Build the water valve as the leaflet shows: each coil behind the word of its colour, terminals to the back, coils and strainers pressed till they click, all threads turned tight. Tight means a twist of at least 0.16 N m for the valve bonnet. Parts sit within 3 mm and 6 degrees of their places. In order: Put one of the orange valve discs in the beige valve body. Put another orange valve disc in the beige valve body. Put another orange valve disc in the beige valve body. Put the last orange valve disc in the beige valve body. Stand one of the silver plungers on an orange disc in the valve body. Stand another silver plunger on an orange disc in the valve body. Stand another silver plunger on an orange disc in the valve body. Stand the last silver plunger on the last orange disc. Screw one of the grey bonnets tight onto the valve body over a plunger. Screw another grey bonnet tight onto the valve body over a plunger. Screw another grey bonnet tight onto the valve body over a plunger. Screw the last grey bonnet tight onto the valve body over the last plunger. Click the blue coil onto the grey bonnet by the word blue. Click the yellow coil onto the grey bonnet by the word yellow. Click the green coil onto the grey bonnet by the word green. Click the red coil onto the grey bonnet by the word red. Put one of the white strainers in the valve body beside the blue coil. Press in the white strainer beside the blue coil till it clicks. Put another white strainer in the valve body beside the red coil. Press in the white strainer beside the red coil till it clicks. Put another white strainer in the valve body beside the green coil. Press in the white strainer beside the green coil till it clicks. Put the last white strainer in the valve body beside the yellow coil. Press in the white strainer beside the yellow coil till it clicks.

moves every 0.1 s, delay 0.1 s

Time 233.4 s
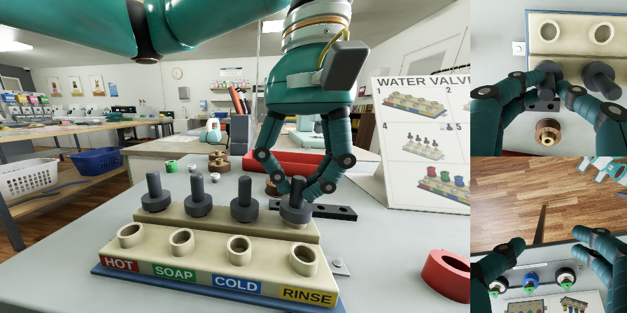C516 R594486216500600500404500527050t500466646i512533647m488533647e596445143 L519521296500600500401500511013t500516646i512487647m488485646e455465336

L500500500500448501500i500498500m500499500e500494499
L500500499500447501500i500498500
L500499499500447500500i500498500
L501501499499447500500m500499500
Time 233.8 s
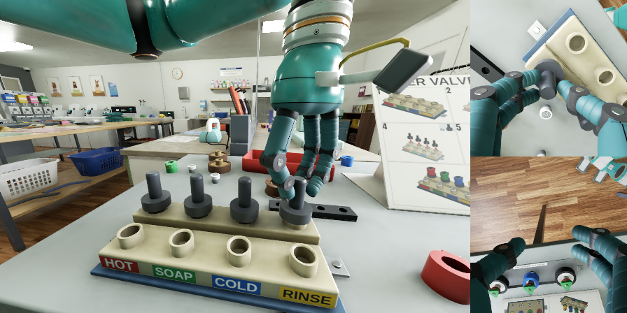C516 R594486216500600500404500527050t500466646i512533647m488533647e596445143 L519521296500600500416500446017t500518646i512484647m488483646e456464336

L501500500499447500500
L500500500500447501500e501494500
L500500500500447501500
L501500500500446501500
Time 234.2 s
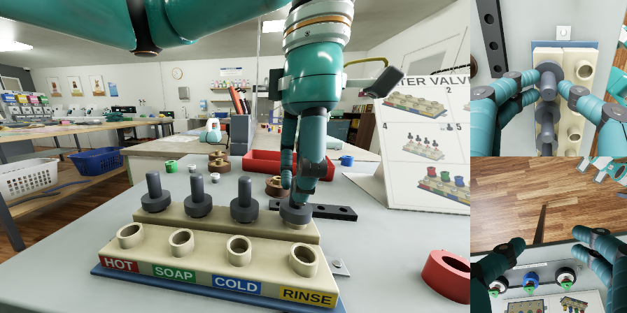C516 R594486216500600500404500527050t500466646i512533647m488533647e596445143 L519521295500600500490500401018t500518646i512483647m488483646e456462336

L501499500500447500500
L500500500500447500500
L500500500499447501500e499494499
L501500500499447501500
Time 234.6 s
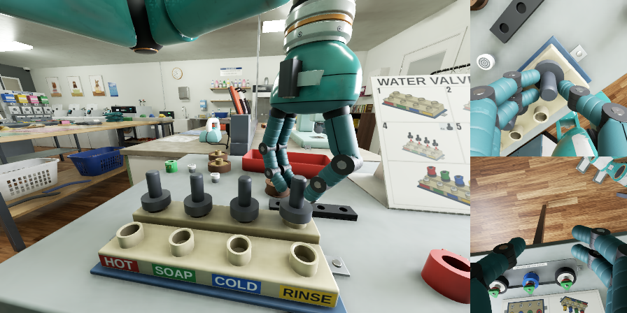C516 R594485216500600500404500527050t500466646i512533647m488533647e596445143 L519521295500600501556500417018t500518646i512483647m488483646e456461336

L501500501500447500500
L500501501500448501500
L500500501500447501500
L500500500500447500500e499494499
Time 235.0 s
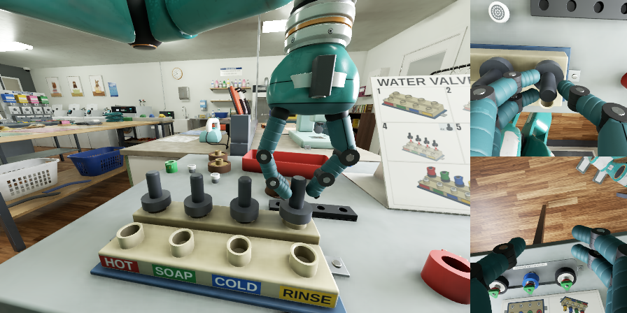C516 R594486216500600500404500527050t500466646i512533647m488533647e596445143 L519521296500600500600500491018t500518646i512483647m488483646e456459335

L500500500500447500500
L500500501499447501500
L500500501499447501500
L499500501500447501500
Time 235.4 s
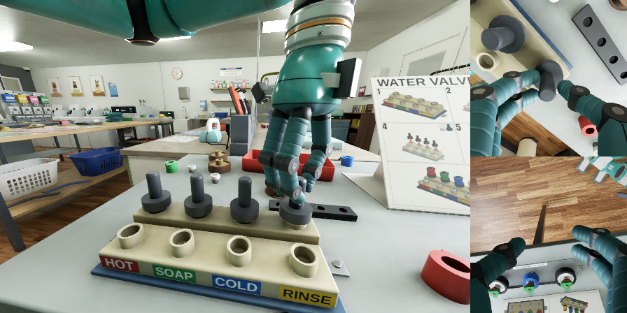C516 R594486216500600500404500527050t500466646i512533647m488533647e596445143 L519522296500600500576500565018t500518646i512483647m488483646e456458335

L499500500500447500500e499493499
L500500500500447500500
L500500500499447501500t500496500i500504500m500504500
L499500500499447501500t500495500i500505500
